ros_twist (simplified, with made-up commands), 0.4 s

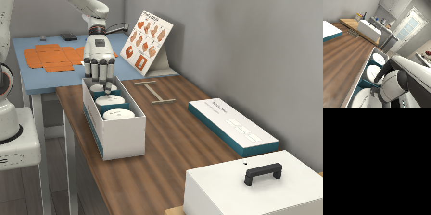R 452 119 144, 0 -7 -100, -16 -98 7, 7, tips 22 45 176, 23 84 178, 9 62 104, -14 57 93, -30 56 84. Base. Camera 116 -1153 655, 37 84 -41, 92 -38 5

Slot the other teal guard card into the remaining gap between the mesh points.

twist: {linear: {x: -0.001, y: 0.000, z: 0.018}, angular: {x: 0.00, y: 0.00, z: 0.00}}
gripper: {position: 0.010}
thumb: {thumb_x: 0.000, thumb_y: 0.002, thumb_z: 0.000}
index: {index_x: 0.000, index_y: 0.000, index_z: 0.000}
middle: {middle_x: -0.002, middle_y: 0.000, middle_z: 0.001}
ring: {ring_x: 0.000, ring_y: 0.000, ring_z: 0.000}
little: {little_x: 0.000, little_y: 0.000, little_z: 0.000}
cmd_vel: {linear: {x: 0.000, y: 0.000}, angular: {z: 0.000}}
